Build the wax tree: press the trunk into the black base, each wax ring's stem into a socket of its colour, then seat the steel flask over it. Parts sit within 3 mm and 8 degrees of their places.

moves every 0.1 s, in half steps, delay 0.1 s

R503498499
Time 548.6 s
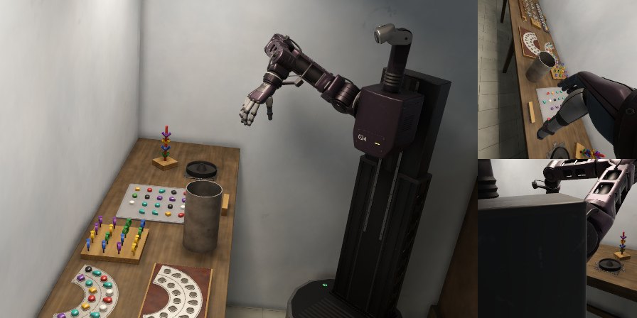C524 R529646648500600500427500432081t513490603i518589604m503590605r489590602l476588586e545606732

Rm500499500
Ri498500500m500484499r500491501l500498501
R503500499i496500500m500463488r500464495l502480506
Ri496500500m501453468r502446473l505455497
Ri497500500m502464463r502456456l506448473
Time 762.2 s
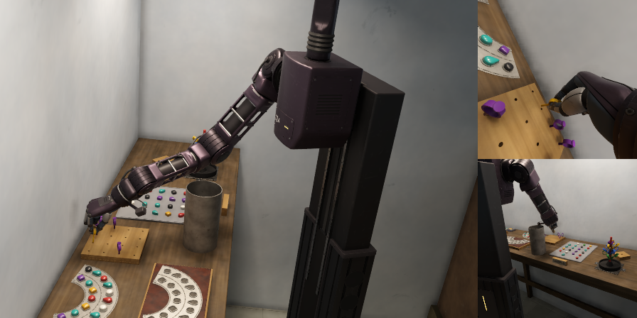C524 R417710569477596513410483461000t513535604i514544606m505537559r492533553l482533548e496661620

R501466498r500501498
Rm500500499l500501499
hold
R503498499
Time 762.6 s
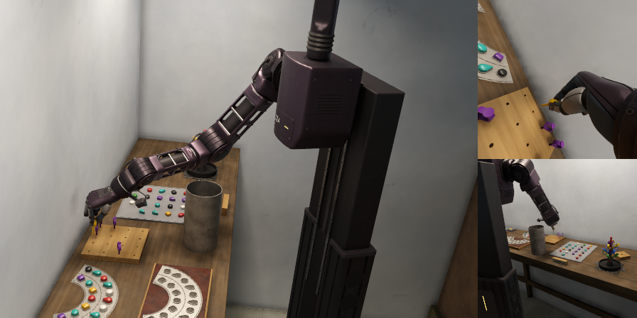C524 R417705569477596513410483461000t512534605i514544606m505537558r492534551l482534546e495661622

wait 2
R503488502
R507472508
R517462530502502501500
R534466558504502500500
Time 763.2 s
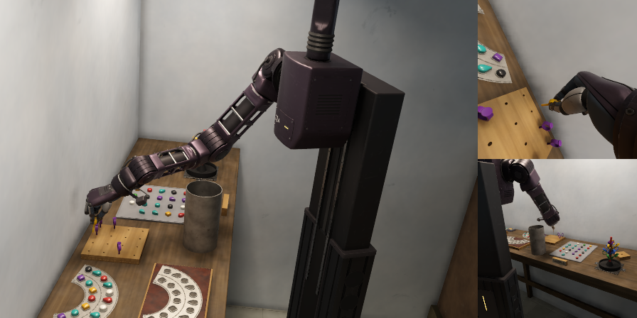C524 R418701570477596513410483461000t512534605i514544606m505537558r492534551l482534546e495661625

R547478584507502499500
R557486599507502499500e537500601
R558490604507502499500
R560492605507502499500
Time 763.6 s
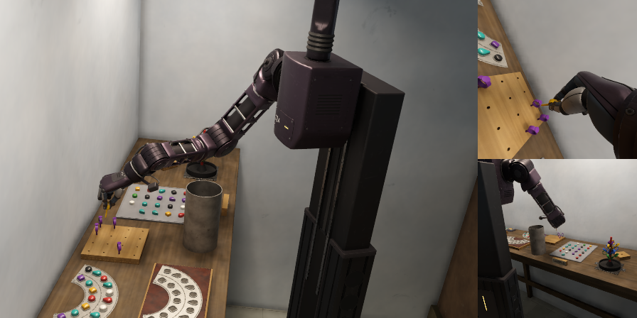C524 R427697586477596517409485462000t512534605i514544606m505537558r492534551l482534546e502661642

R560492605507502499500
R560492605507502499500
R557492606510502499500
R556490605511502497500
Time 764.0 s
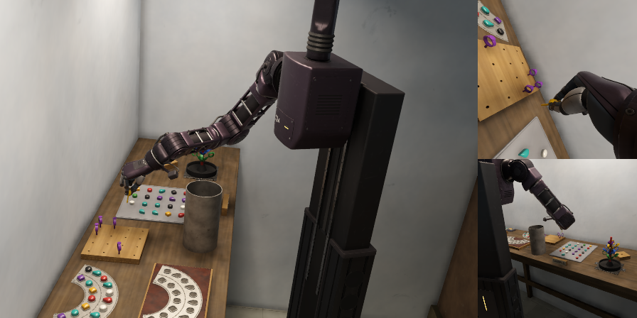C524 R437696604477595521409486462000t512534605i514544606m505537558r492534551l482534546e510658657

R557490603514504499500
R558488601517506498500
R558488601519506499500e537428576
R554486599522506498500e531420571
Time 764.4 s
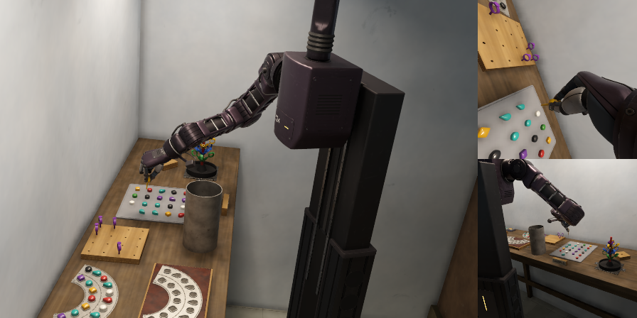C524 R448694624478593529408490463000t512534605i514544606m505537558r492534551l482534546e519648674

R555486598524508498500e525416562
R553486597529508498500
R554486595531510499500
R553484594531510497500
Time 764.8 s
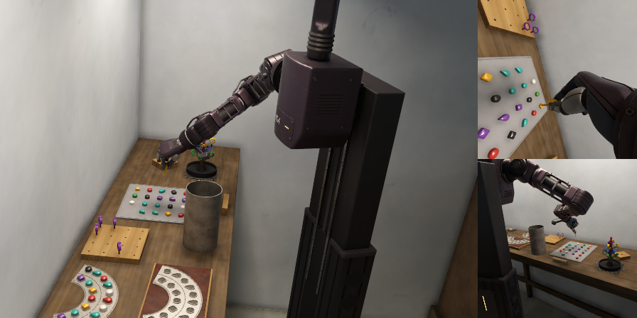C524 R460691646481587546406497466000t512534605i514544606m505537558r492534551l482534546e526628688

R551484593533510498500
R549484592534510496500
R548486589534510496500e530456517
R548484589533510498500e573492509
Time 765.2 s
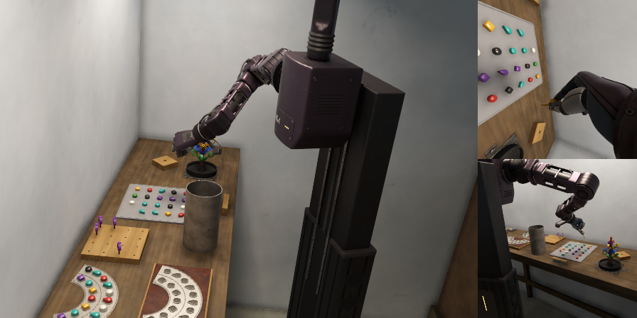C524 R468688662485578561404504471000t512534605i514544606m505537558r492534551l482534546e526617692

R550484590535512499500e609522502
R550482590535512499500e618526495
R548490587531510497500e612528485
R541500583527508497500e600528478
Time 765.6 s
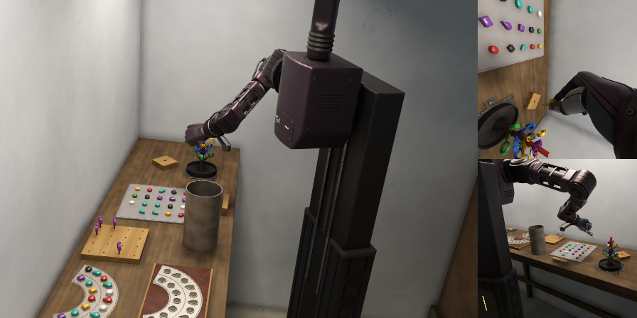C524 R478685680490563577403511479000t512534605i514544606m505537558r492534551l482534546e542617693

R528512569522506498500e577530477
R514518549e552532477
R504518525e530526483
R500510509
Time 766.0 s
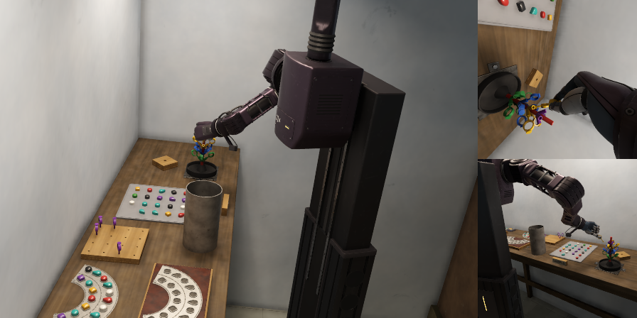C524 R484686695495552586402515485000t512534605i514544606m505537558r492534551l482534546e559624688

hold
hold
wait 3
R496500495
hold
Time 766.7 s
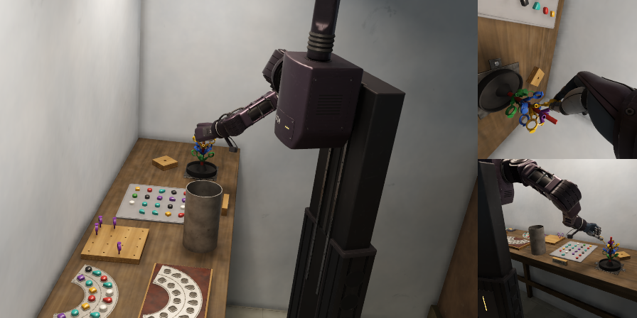C524 R484687695495552586402514485000t512534605i514544606m505537558r492534551l482534546e560624688

hold
hold
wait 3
R502508504
R507514508e518514489
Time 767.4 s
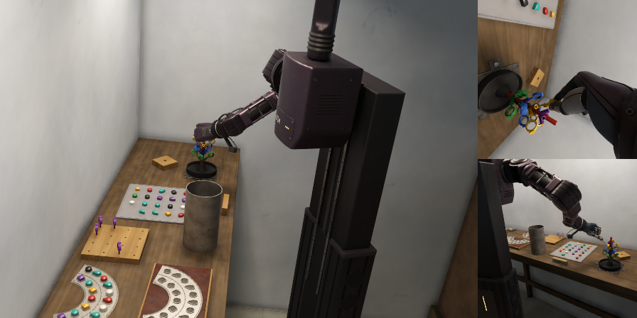C524 R484687696495552586402514485000t512534605i514544606m505537558r492534551l482534546e560625688

R505516512502500501500e520518486
R499510511e517518487
R494506510e508514491
R492506509e508514491
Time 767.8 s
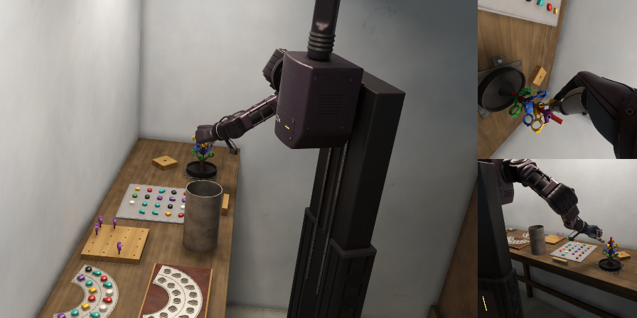C524 R484690698494551586402514485000t512534605i514544606m505537558r492534551l482534546e563628685

R495506509e510516490
R500508504e511516488
Re509510492
hold
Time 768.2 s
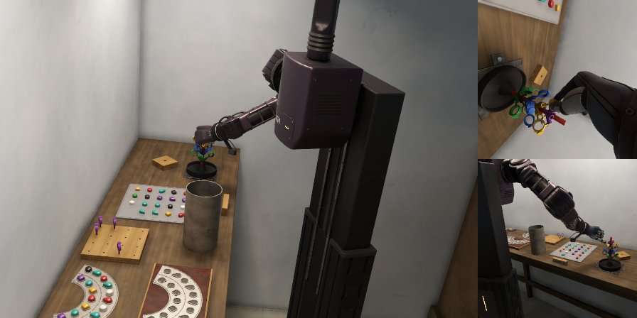C524 R484691700494551586402514485000t512534605i514544606m505537558r492534551l482534546e564631683

hold
hold
hold
hold
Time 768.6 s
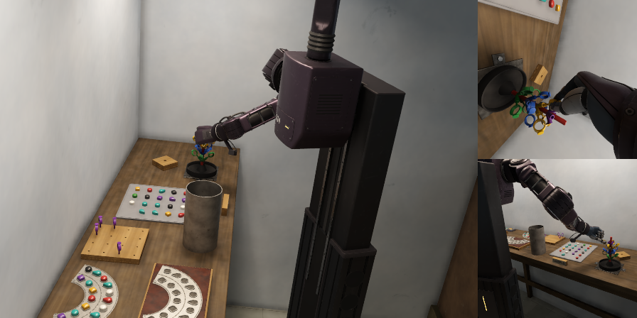C524 R484691700494551586402514485000t512534605i514544606m505537558r492534551l482534546e565631683

hold
hold
hold
hold
R498506503e503508495
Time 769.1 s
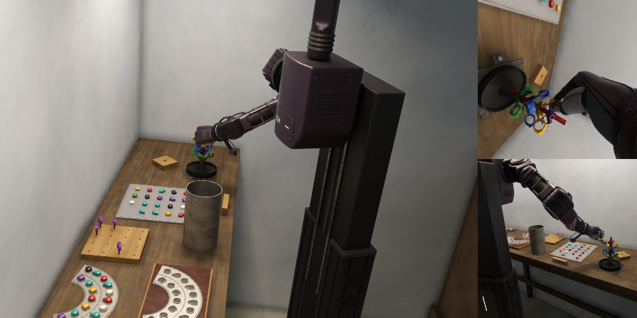C524 R484691700494551586402514485000t512534605i514544606m505537558r492534551l482534546e565631683

R500512509e505514491
R500510509e505512491
hold
hold
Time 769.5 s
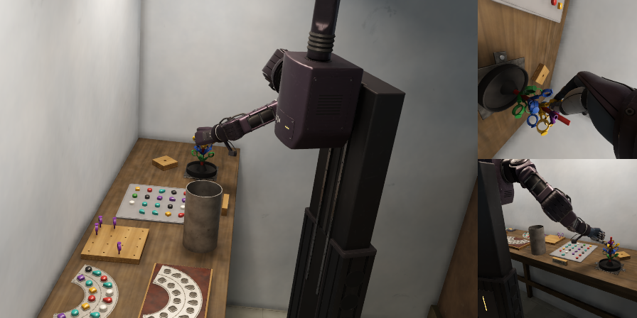C524 R484693701494551586402514485000t512534605i514544606m505537558r492534551l482534546e565633682

hold
hold
hold
Rt502508498i500495499
hold
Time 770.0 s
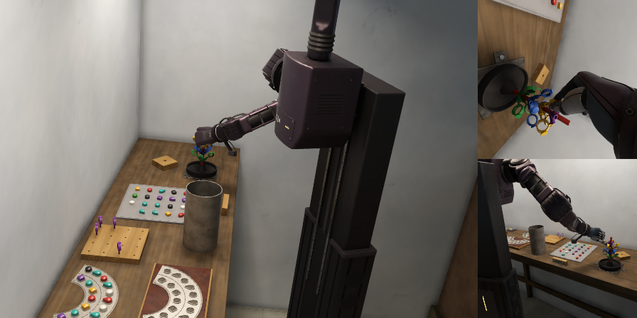C524 R484693701494551586402514485000t512534605i514544606m505537558r492534551l482534546e565633682

hold
Rt501505498i500497499
Rt500501500i500499500
Rt500498500i500502501
Rt500496500i499504501
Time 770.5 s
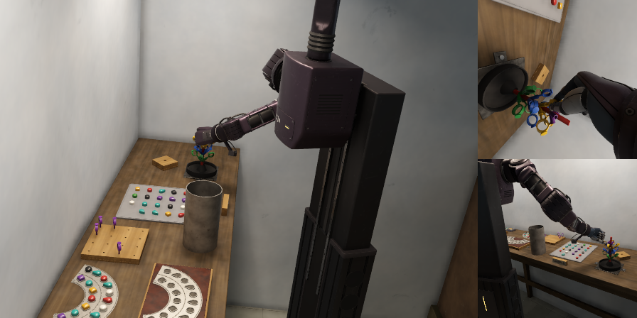C524 R484693701494551586402514485000t512533605i514544606m505537558r492534551l482534546e565633682

Rt500493499i499508500m500500501r500500501l500500501
Rt500492499i498512499m500500503r500500502l500499502
R499500497t500495500i499510498m500500504r500499502
Rt500498500i499504499m500500502r500499502l501499502
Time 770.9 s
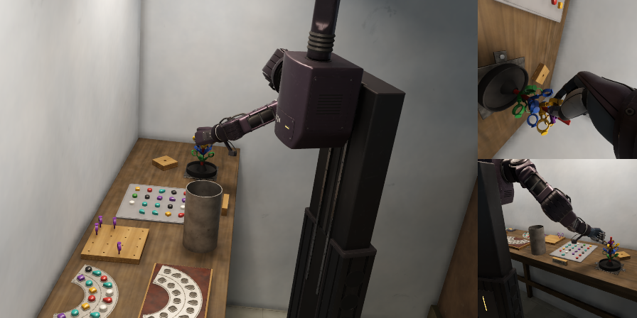C524 R484693701494551586402514485007t512526605i513554605m506537560r492534553l482533548e565633682

R499496490i500499500m500500502r500500502l500500501
R499484477t500501500r500500502l500500501e510510490
R498472460498500499500l500500501e516516484
R496462442496498500500e511512488
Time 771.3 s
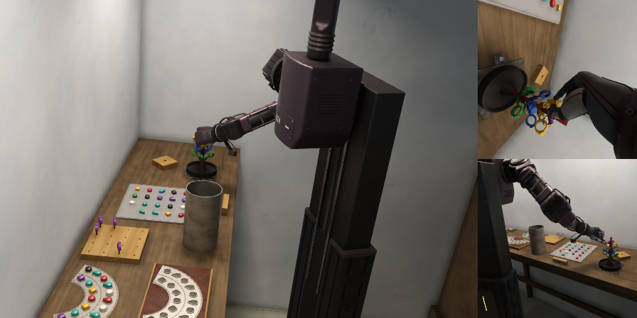C524 R484691698494551586402514485007t512526605i513553605m506537562r492534555l482533549e567634680

R487464429493498501500i500499500e495510497
R473478418484496500500
R459496410477492501500
R453506409471490502500
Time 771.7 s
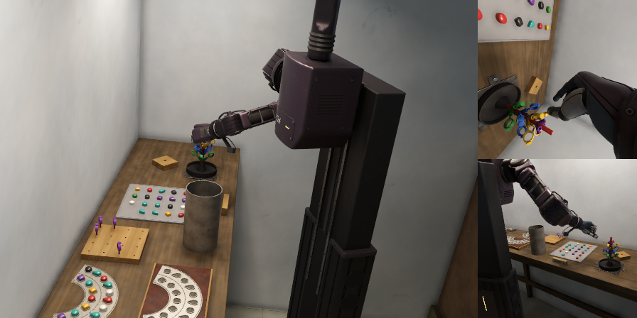C524 R481686685493557582402513482006t512526605i513553605m506537562r492534555l482533550e566636680

R451510408469490503500
R449510407467492502500
R449510407467490502500
R448512404467490502500
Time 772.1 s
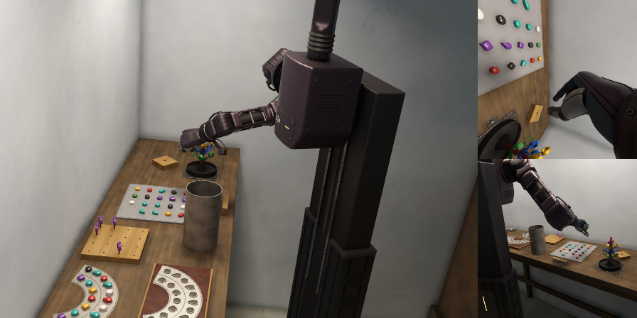C524 R471689668487572568403507475006t512526605i513552605m506537562r492534555l482533550e557642678

R447512403467490502500e443532484
R446512401465490501500
R445512402468490500500
R444514400470490499500
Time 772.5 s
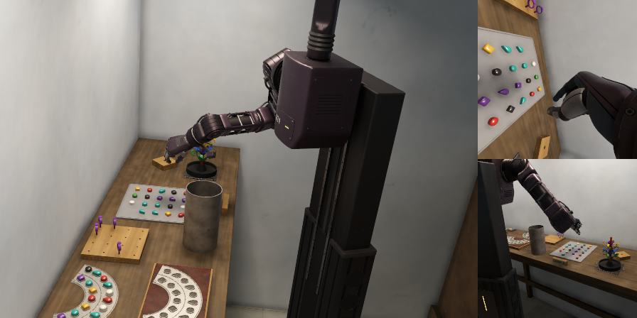C524 R460692647482586547406499467006t512526605i513552605m506537562r492534555l482533550e544651673

R443512397470490499500
R443512397474490497500e430532461
R443512397477490496500e425530453
R443512394482492495500e424532443
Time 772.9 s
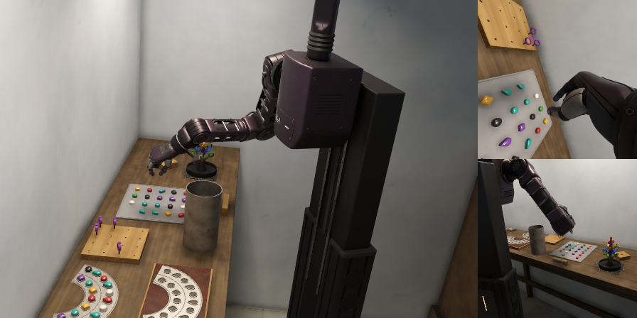C524 R449694627481593531408494462006t512526605i513552605m506537562r492534555l482533550e530658665

R442512391483492493500e426532428
R440510390489492491500
R442510391492490491500
R442510391494490490500
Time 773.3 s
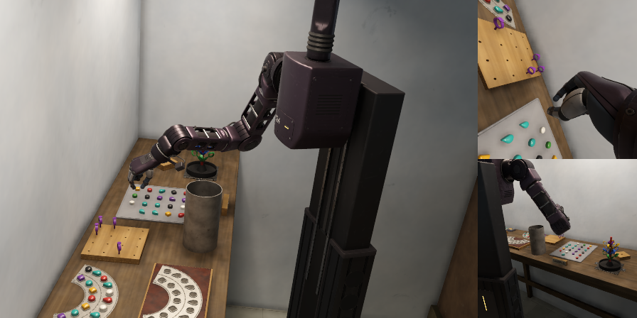C524 R439697609485596523409495458006t512526605i513552605m506537562r492534555l482533550e520663654

R445518398494492490500
R455536417496494491500
R469550441497496494500
R485550469
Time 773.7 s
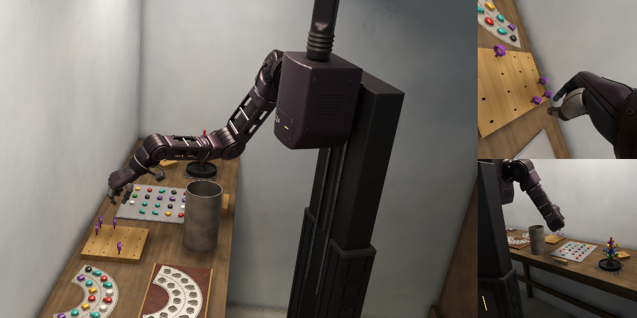C524 R428703591491598519411501454006t512526605i513552605m506537562r492534555l482533550e505665635

R495538488
R501522498
hold
R503500499
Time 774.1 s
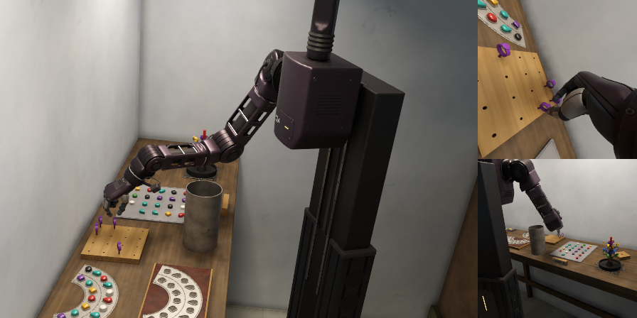C524 R427708589491598519412500453006t512526605i513552605m506537562r492534555l482533550e505665633

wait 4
R504498500
hold
hold
hold
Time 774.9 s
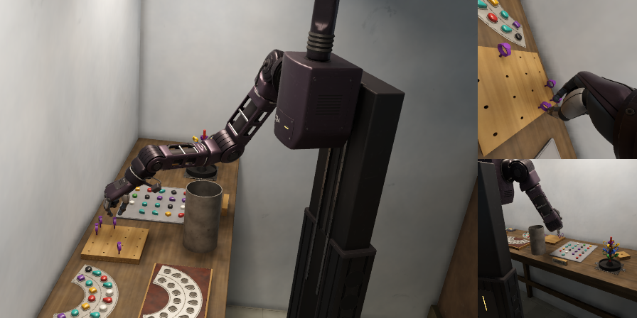C524 R428708589490598519411500453006t512526605i513552605m506537562r492534555l482533550e505665633

R500516500t501496499i500504500
R500530500
R500538500t500496500
R502536501
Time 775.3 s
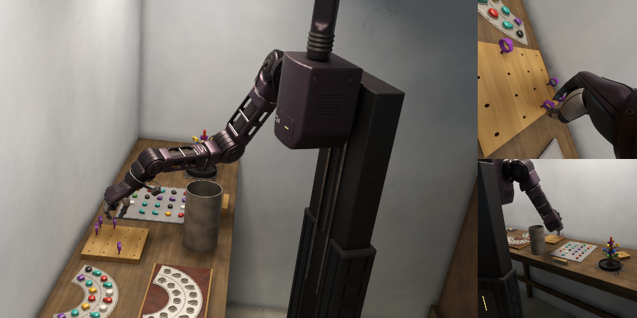C524 R428712590491598519411500453010t513523604i513555605m506537562r492534555l482533550e506665633

R503524499
hold
R501500498
hold
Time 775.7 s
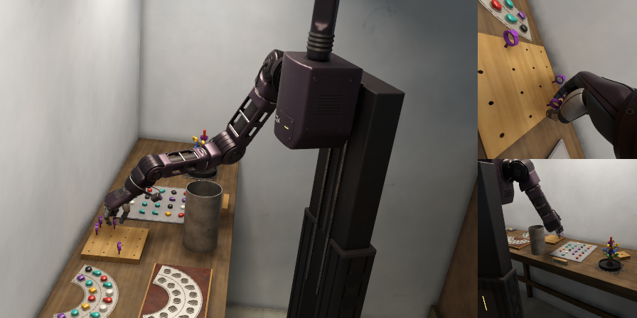C524 R428716590490598519411500453012t512522605i513556605m506537562r492534555l482533550e506666632

hold
Rt500507500i500496501
hold
Rt500506500i500495500
Rt500506500i501492500
Rt500505500
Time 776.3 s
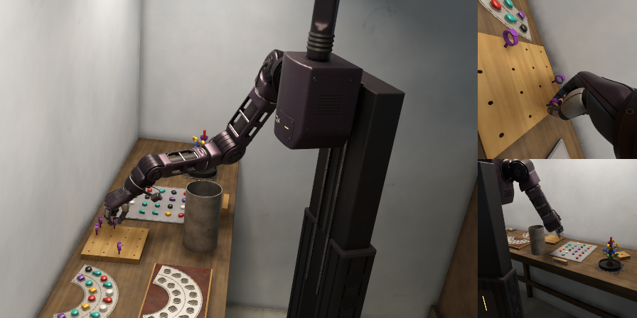C524 R428716590490598519411500453004t513528605i513552606m506537562r492534555l482533550e506666632

Rt500506500i501493500
Rt500506500i501494499
Rt500504498i500494498
Rt501505498i501493498m500500498r500501498l500500499
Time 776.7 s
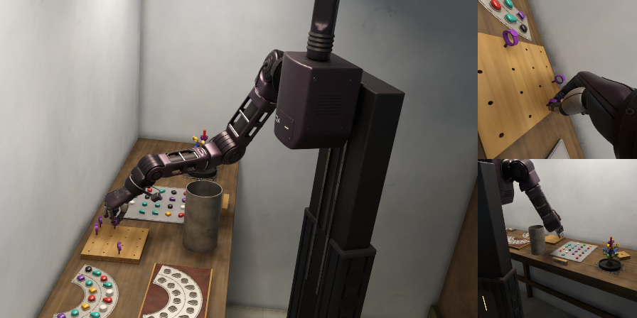C524 R428716590490598519411500453000t512534605i514545606m506537562r492534555l482533550e506666632

Rt501507498i501492498m500500497r500500498l500500498
R501492498r500500497
R501480498t500506498m500500497r500500498l501500498
R501466498l501501498
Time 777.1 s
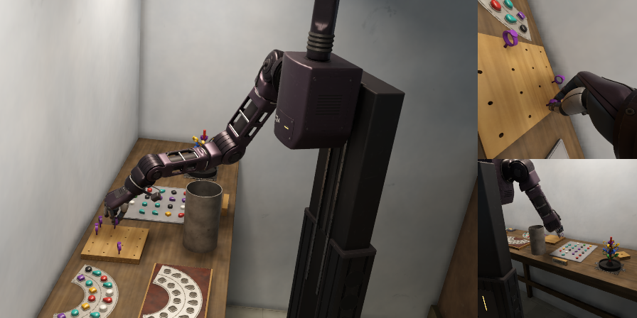C524 R428715590490598519411500453000t513534605i514543605m506537559r492534553l482533548e506666632

R501454498r500501499
R501452498
R501458498
R503472499
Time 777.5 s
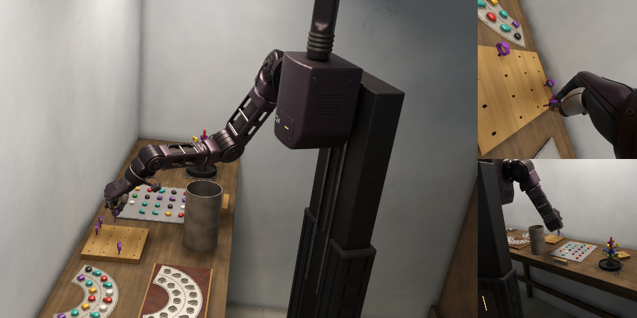C524 R428707590490598519411500453000t512534605i514543605m506537558r492535551l482534546e505665634

hold
hold
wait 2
R501498498
R503488499
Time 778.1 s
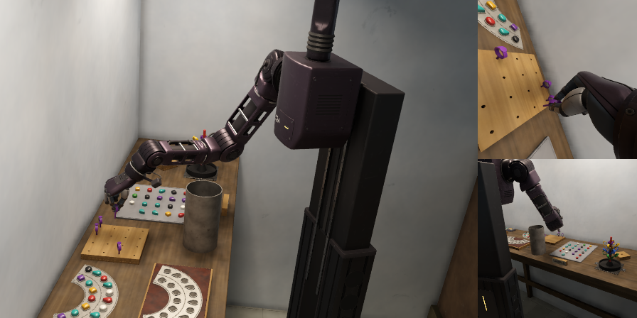C524 R428704590490598519411500453000t512534605i514543605m506537558r492535551l482534546e505665634

R504472505503500499500
R515458522506502497500
R528452548515504494500
R540456575518506492500
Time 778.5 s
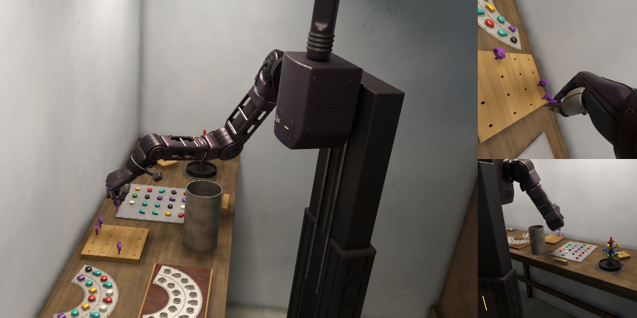C524 R429699592492597521411502454000t512534605i514543605m506537558r492535551l482534546e504664636

R544462596517506491500e513476583
R544472605511506493500e506448620
R542480613e505420645
R539490618500502496500e518408643
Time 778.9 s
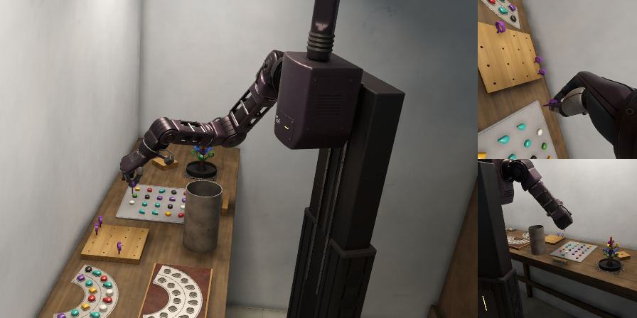C524 R438692613497595531410511458000t512534605i514543605m506537558r492535551l482534546e507656658

R537494622496500495500e538408627
R535494616494500494500
R536490615495498493500
R536486612500496488500e540402580
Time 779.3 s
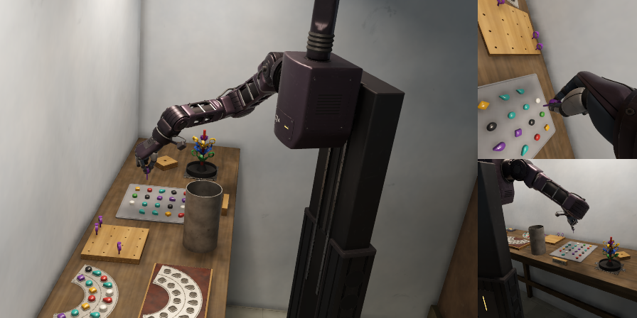C524 R445691636500596528410512458000t512534605i514543605m506537558r492535551l482534546e515638680

R538482611505492482500e528390569
R540480608510492478500e517384555
R540478603514490476500e509388542
R542476597516490472500e517426526
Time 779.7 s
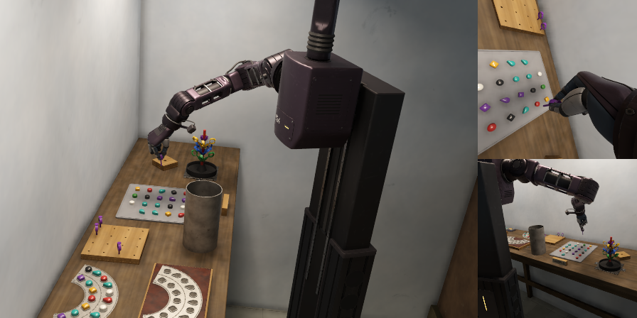C524 R453687658511594532415525454000t512534605i514543605m506537558r492535551l482534546e519617691

R543474595519490470500
R545472595522490469500
R545472595522488469500
R546472593522488469500
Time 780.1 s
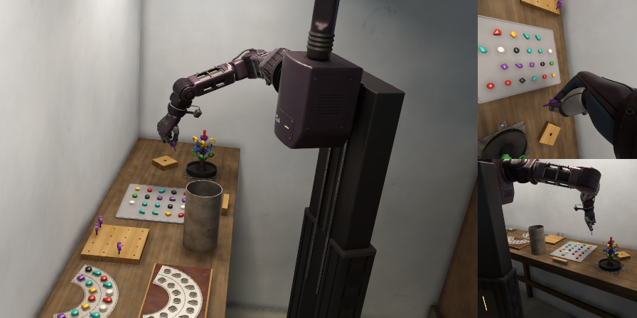C524 R461682676525586544425546452000t512534605i514543605m506537558r492535551l482534546e525613693

R546474590522490469500
R546480586521490471500
R546490581520492472500
R542502568515494478500
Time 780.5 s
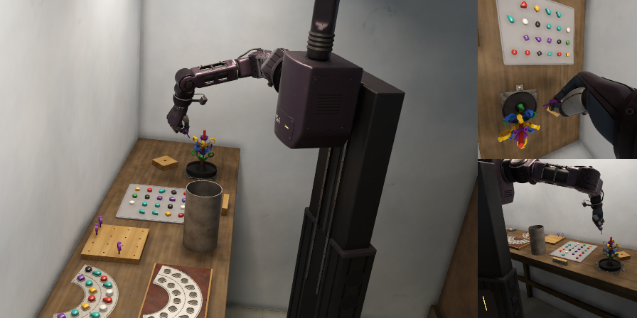C524 R470678693536574556439565454000t512534605i514543605m506537558r492535551l482534546e529613694

R535514547510496487500
R522516526
R511510509
hold
